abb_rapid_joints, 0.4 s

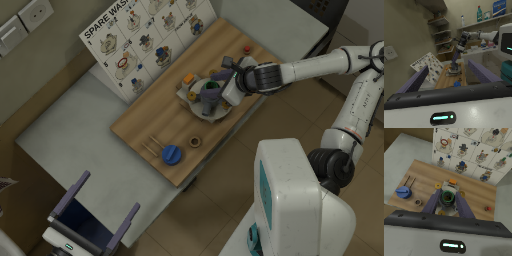R joints 122 85 -106 137 -104 74 49, 440 -312 169, 60 5 -80, 9 -100 0, 49. L joints 39 38 -5 109 -60 76 -42, 432 108 328, 7 -100 -7, -99 -6 -9, 128. Torso joints 342. Camera 90 216 1493, 22 -28 -93, -81 -58 -2
T_ROB_R: MoveAbsJ [122.2,85.4,-106.2,137.3,-104.1,73.9,49.2], vmax, fine, tool0;
T_ROB_R: g_MoveTo 48.8;
T_ROB_L: MoveAbsJ [38.8,38.1,-4.5,109.1,-60.1,75.6,-42.4], vmax, fine, tool0;
T_ROB_L: g_MoveTo 128.0;
Set_torso [342.4];

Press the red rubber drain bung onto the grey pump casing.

T_ROB_R: MoveAbsJ [124.3,86.0,-102.9,134.9,-100.1,77.7,47.1], vmax, fine, tool0;
T_ROB_L: MoveAbsJ [38.8,38.1,-4.6,109.1,-60.1,75.6,-42.4], vmax, fine, tool0;
